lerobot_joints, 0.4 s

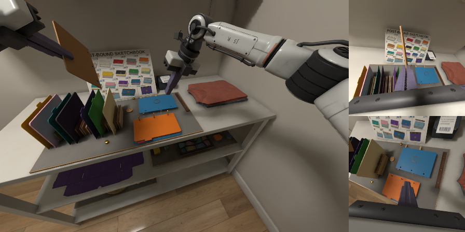R joints 102 15 -88 58 -74 76 -157, 625 -11 177, 20 40 -89, 37 -87 -31, 0. L joints 96 59 -57 99 72 -84 57, 603 322 335, 77 -9 -63, 18 -92 35, 3. Torso joints 281. Base. Camera 154 -6 438, 75 -5 -66, -7 -100 0
{"right_j1.pos": 102.0, "right_j2.pos": 15.3, "right_j3.pos": -87.7, "right_j4.pos": 58.1, "right_j5.pos": -73.9, "right_j6.pos": 75.7, "right_j7.pos": -156.6, "right_grip.pos": 0, "left_j1.pos": 96.2, "left_j2.pos": 59.1, "left_j3.pos": -57.2, "left_j4.pos": 99.4, "left_j5.pos": 72.0, "left_j6.pos": -83.7, "left_j7.pos": 56.8, "left_grip.pos": 2, "t1.pos": 281.0, "forward.pos": 0.0, "left.pos": 0.0, "turn_left.pos": 0.0}

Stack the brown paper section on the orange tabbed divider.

{"right_j1.pos": 102.1, "right_j2.pos": 15.3, "right_j3.pos": -87.7, "right_j4.pos": 58.1, "right_j5.pos": -73.9, "right_j6.pos": 75.7, "right_j7.pos": -156.6, "right_grip.pos": 0, "left_j1.pos": 83.5, "left_j2.pos": 64.3, "left_j3.pos": -57.6, "left_j4.pos": 113.3, "left_j5.pos": 56.7, "left_j6.pos": -62.6, "left_j7.pos": 77.6, "left_grip.pos": 0, "t1.pos": 280.6, "forward.pos": -0.3, "left.pos": 0.1, "turn_left.pos": 0.0}
